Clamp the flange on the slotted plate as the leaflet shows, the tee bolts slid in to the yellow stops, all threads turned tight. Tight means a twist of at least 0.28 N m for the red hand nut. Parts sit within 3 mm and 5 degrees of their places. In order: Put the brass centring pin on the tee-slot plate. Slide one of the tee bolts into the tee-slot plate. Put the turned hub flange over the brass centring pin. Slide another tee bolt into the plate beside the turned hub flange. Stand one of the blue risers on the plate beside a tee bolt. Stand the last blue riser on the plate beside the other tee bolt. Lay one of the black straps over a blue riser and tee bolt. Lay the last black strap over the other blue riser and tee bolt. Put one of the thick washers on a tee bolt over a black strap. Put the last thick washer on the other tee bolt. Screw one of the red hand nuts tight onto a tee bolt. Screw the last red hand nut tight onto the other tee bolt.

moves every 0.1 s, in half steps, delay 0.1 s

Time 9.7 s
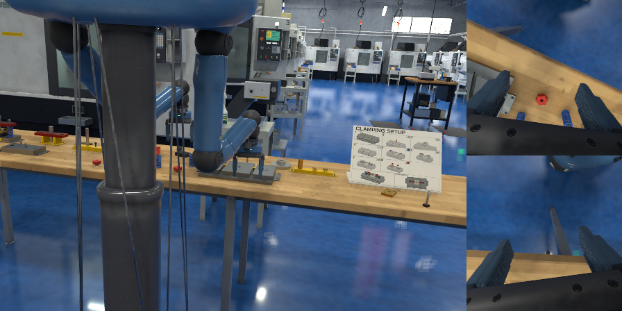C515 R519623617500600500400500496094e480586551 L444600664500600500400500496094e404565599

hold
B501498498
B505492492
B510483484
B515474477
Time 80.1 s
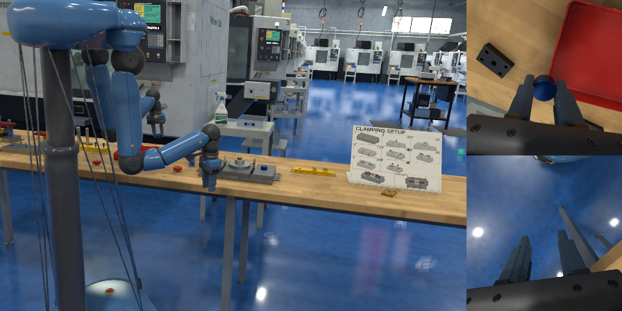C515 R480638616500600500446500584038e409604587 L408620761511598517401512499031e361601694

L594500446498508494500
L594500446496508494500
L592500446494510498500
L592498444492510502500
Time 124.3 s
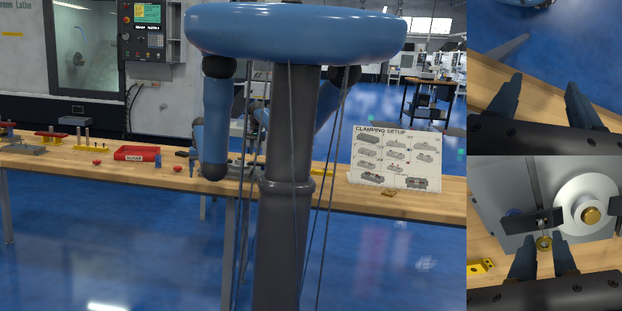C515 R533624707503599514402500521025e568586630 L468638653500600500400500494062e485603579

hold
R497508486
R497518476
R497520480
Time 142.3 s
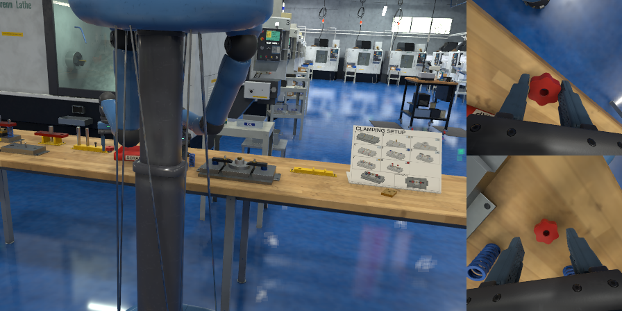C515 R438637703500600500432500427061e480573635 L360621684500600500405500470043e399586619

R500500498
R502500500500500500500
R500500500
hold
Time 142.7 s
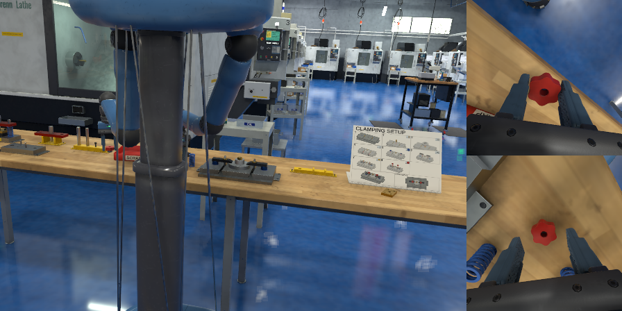C515 R438637703500600500432500426061e480573635 L360621684500600500405500470043e399586619

hold
R500522502
R500542502
R500546502500498500500
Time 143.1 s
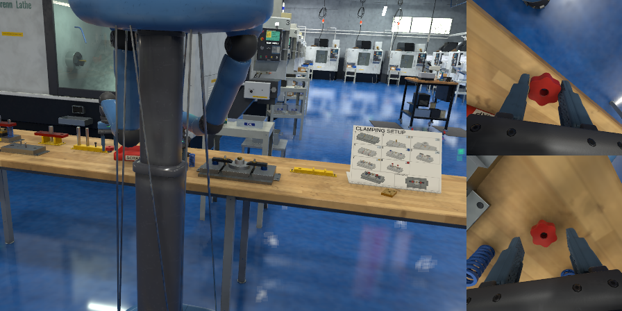C515 R438641703500600500432500426061e479573635 L360621684500600500405500470043e399586619

R500542502
R500524500500500500500
hold
hold
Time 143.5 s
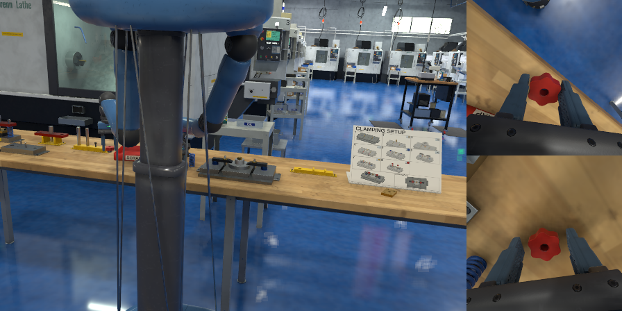C515 R438648703500600500433500426061e478572637 L360621684500600500405500470043e399586619

R500500498
R500500500500500500471
hold
hold
hold
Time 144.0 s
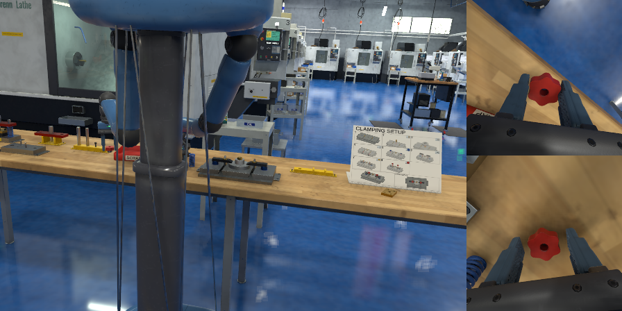C515 R437648703500600500433500426061e478572637 L360621684500600500405500470043e399586619

hold
hold
R502496498 L504498500
R510478496500502500500 L526500507500494500500
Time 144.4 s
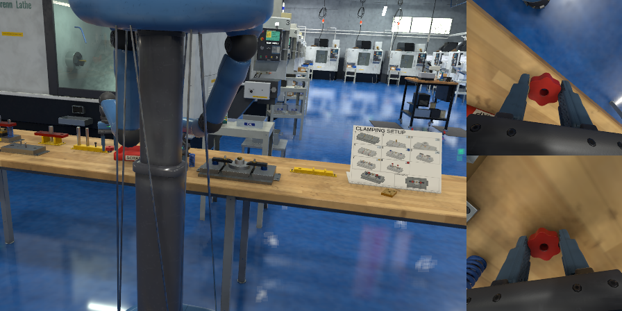C515 R437648703500600500433500426043e478572637 L360621684500600500405500470043e399586619

R522458493500506500500 L551502512500486498500
R541442486500514500500 L575502517500480496500
R559432477500518500500 L593502520500478496500
R573434473500522500500 L599502520502478496500
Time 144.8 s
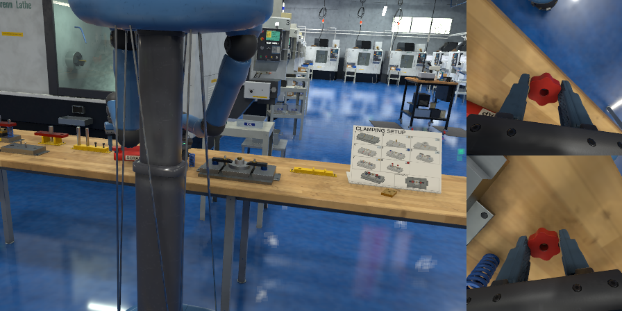C515 R444638701500600500427500431043e485577630 L372621687502600500409501459043e400586616

R581444470498526500500 L597502520502478496500
R587462468498528498500 L597500520502480496500
R593478466498528498500 L597500520504482498500
R597488466500530500500 L597498520506482500500
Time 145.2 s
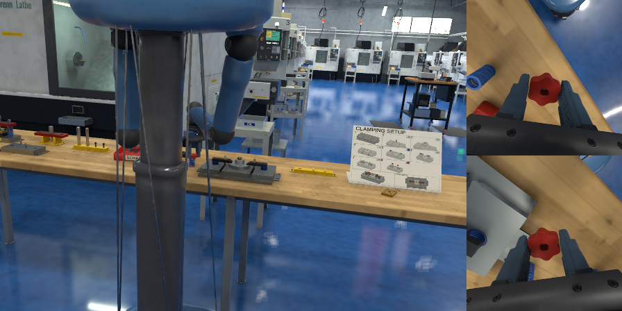C515 R462627694500600500416500446043e494582620 L394622692503600501416503446043e399586615

R599492466500530500500 L597496518506484500500
R598492464500530498500 L597496518508486500500
R596492464500530498500 L597496518512486499500
R597492466498530498500 L597494520514486497500
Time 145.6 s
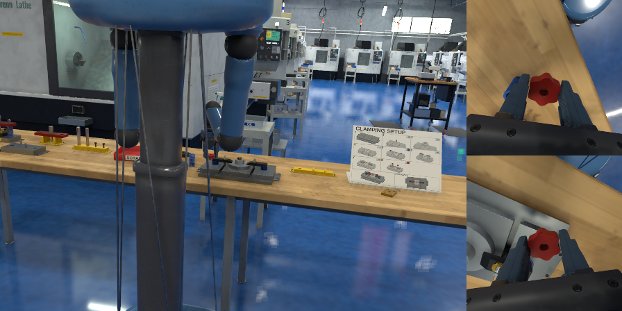C515 R481625688499600500407500464043e500584612 L412621695502600506422505437043e398586616

R597492466498530498500 L595494522516484497500
R597492466500530498500 L593494526516478495500
R597494466500530500500 L589496526516472493500
R599494466500530500500 L579498522514466491500
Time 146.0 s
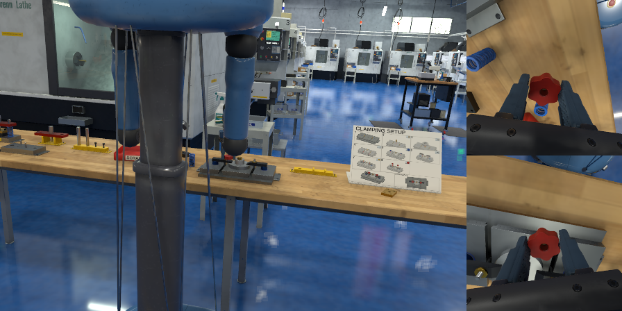C515 R502623680500600500401500486043e504586603 L433620699502599517432513428043e400586621

R599492466500530498500 L567498517512464489500
R597492466500530498500 L555498514508466490500
R591494468500528498500 L545500512504468490500
R573494475500522498500 L544500510500466490500
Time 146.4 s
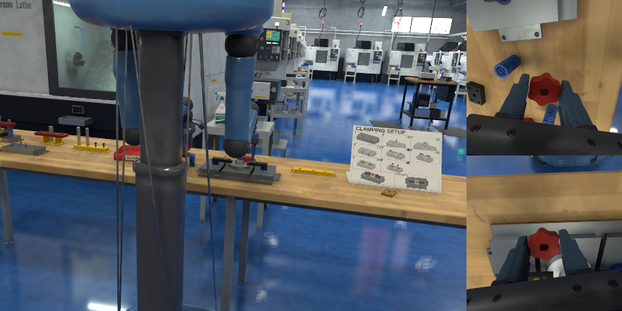C515 R523622672499600500400499509043e505586598 L449620703502597525453523415043e403586625

R553496482498516498500 L548502508498460490500
R528498491 L562502509494448490500
R508498500500502500500 L576502509489438488500
R502500502 L588502508484438491500
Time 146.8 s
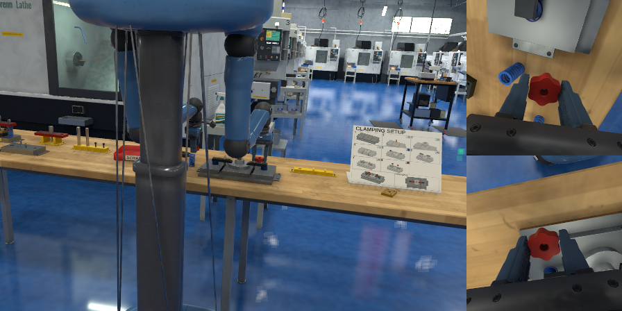C515 R535621667500600500402500522043e505586598 L460621705501597524485524404043e410584632

L594502508480446493500
L596500508478460495500
L592500508480474497500
L574500507484488497500
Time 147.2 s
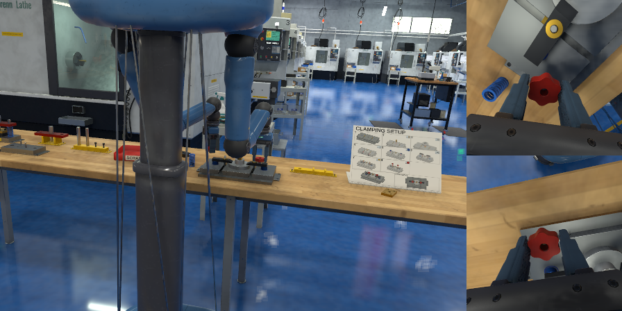C515 R535621668500600500402500522043e505586598 L481622707499600510525510404043e426578646

L552498506488496497500
L528498503
hold
hold
